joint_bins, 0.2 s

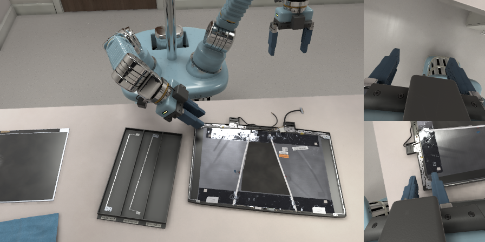R joints -16 52 7 22 16 88 -56, 660 16 34, 16 71 -68, 97 -24 -2, 28. L joints -13 2 -5 72 -21 93 1, 458 320 75, 25 0 -97, -1 -100 0, 90. Torso joints 251. Camera 1210 -85 716, -62 6 -78, 12 99 -1

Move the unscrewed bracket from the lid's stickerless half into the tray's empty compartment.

127 133 128 122 128 129 129 76 128 128 128 128 128 128 128 244 128
